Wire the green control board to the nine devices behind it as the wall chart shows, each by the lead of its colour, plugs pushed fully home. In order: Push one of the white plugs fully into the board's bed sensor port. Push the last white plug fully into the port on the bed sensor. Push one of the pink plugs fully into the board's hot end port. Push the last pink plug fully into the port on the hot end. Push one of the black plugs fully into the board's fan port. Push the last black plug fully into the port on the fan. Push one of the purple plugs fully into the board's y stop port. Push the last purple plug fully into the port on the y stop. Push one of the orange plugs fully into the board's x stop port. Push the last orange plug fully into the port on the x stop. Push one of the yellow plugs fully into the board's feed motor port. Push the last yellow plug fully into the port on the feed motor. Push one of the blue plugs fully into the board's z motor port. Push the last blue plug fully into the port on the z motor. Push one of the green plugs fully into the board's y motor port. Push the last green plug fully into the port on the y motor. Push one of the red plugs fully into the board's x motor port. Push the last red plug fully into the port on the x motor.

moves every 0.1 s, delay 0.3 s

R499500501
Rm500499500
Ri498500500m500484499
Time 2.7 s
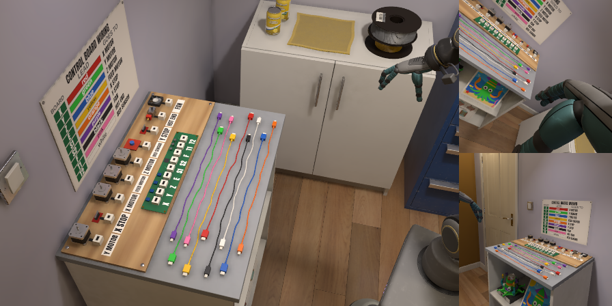C547 R610693482500600500414500552081t513490603i518589604m503590605e642666396

Ri496500500m500463488
Ri496500500m501452468
Ri497500500m502463463
Rm501483472
hold
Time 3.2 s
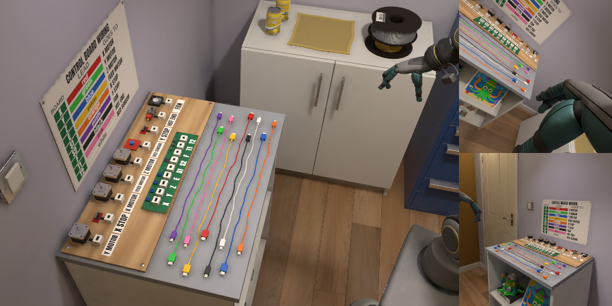C547 R610693482500600500414500552065t513490603i514589604m504546586e642666396

Rm500498494
Rm500500496
R499501500
R494505501498501499500
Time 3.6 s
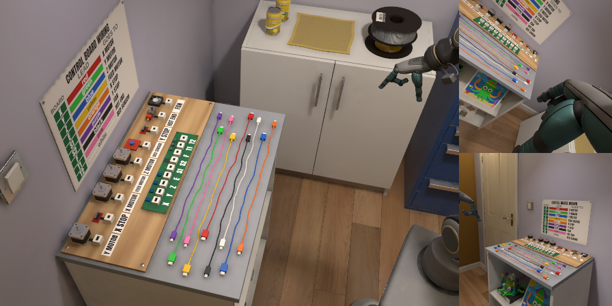C547 R610693482500600500414500552061t513489603i513589604m505536566e642666396

R486512501495503497500
R474522501492505494500
R462532500490508491500
R449541497490510488500
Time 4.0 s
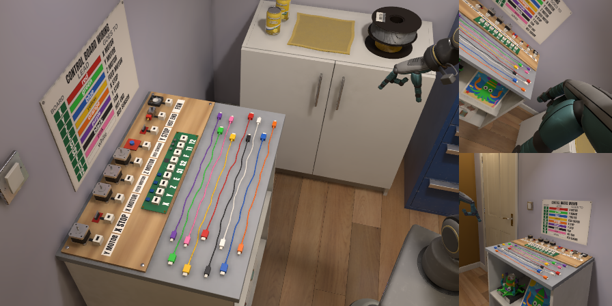C547 R608695482501600497415503553061t513489603i513589604m505537563e642666397

R437548493491512486500
R426554486494512484500
R416558477499512485500
R407560465504510487500e471505518
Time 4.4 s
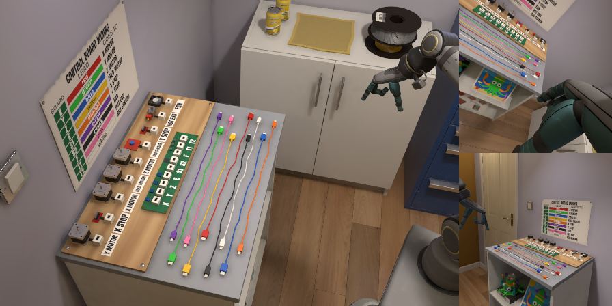C547 R595706481511598487421517560061t513489603i513589604m505537563e639666402

R399561452509507491500
R394561436513503495500
R391561418515499501500
R398557403514495507500
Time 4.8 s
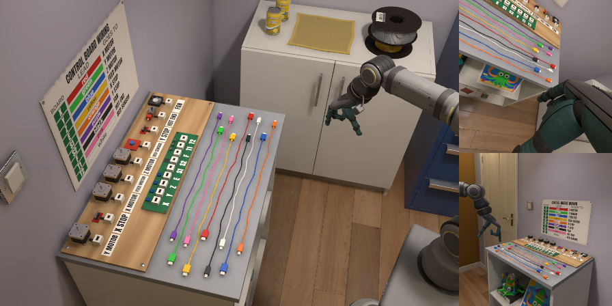C547 R565726471526596486433528569061t513489603i513589604m505537563e631667409

R408554390511491512500
R421550381507488515500
R437546378503486516500
R453540382499485516500
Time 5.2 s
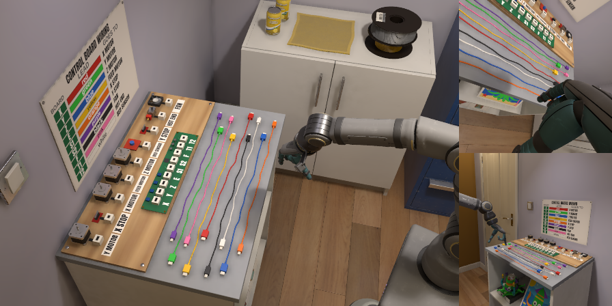C547 R533744443521598501429515569061t513489603i513589604m505537563e618671408

R468534393497486513500
R481527410496488511500
R489520432496491508500
R495512457496494505500
